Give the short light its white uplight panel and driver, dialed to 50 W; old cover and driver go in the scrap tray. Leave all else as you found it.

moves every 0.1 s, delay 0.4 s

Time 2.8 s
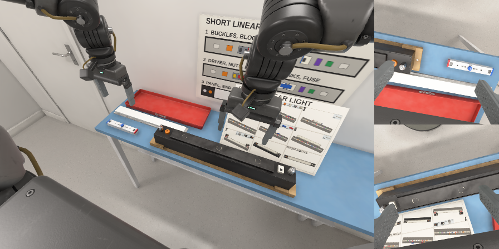C546 R540585324500600499409500541110e589505283 L442587366500600500409500541110e401496322 E525546

R503501503 B538500499
L503505510 B550500499
B556500499
B556500499
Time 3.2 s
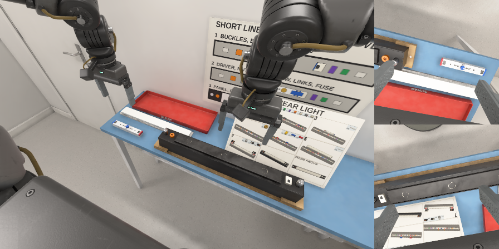C545 R541584325500600500409500541110e589505289 L442586367500600501409500541110e401496325 E525546

B550500500
B541500500
B529500500
B513500500
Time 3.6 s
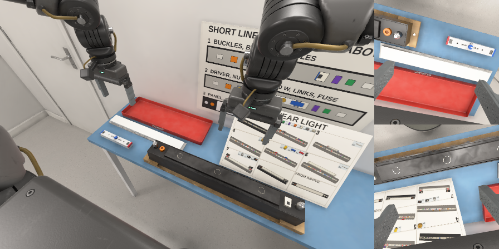C546 R541586324500600499409500541110e588505283 L442587366500600500409500541110e399496319 E525546

hold
hold
hold
hold
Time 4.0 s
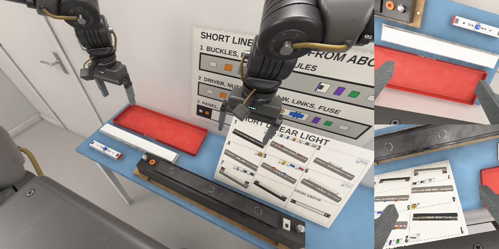C545 R540585324500600500409500541110e588505286 L442587366500600500409500541110e400496323 E525546

hold
hold
hold
hold
